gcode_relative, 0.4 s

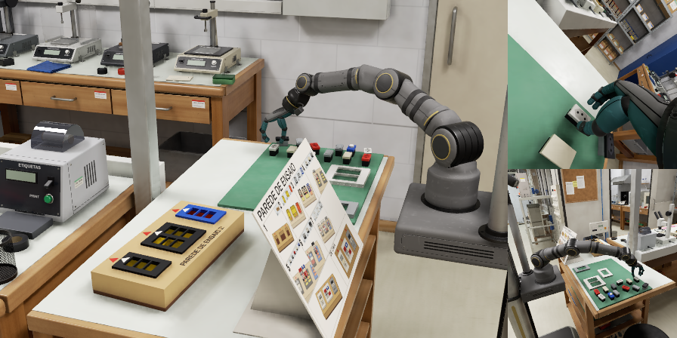R 630 -281 60, 0 0 -100, 100 2 0, 35, tips 13 16 104, 18 63 105, 3 64 105. Base. Camera 18 1677 793, 30 -87 -38, -95 -33 0

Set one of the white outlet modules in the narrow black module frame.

G91 G1 X0.1 Y-0.2 Z-15.0 A-0.4 B0.3 C0.0 S32.5
M100 (thumb) -0.1 3.1 -0.1
M100 (index) 0.0 -3.2 0.0
M100 (middle) 0.0 -2.5 -0.1
